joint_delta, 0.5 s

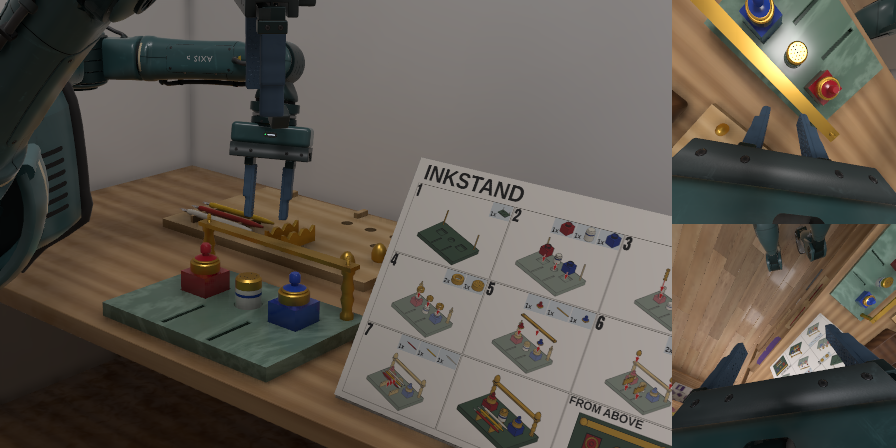R joints 147 33 -105 103 -41 98 -114, 332 -117 401, 0 0 -100, 0 100 0, 110. L joints 75 77 -73 104 -79 93 -80, 394 368 126, -10 -22 -97, -96 29 4, 38. Torso joints 376. Base. Camera 213 -1132 613, 17 93 -32, 98 -17 3

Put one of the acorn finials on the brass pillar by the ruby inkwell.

R500500500499501501500500 L532322441243338469666500
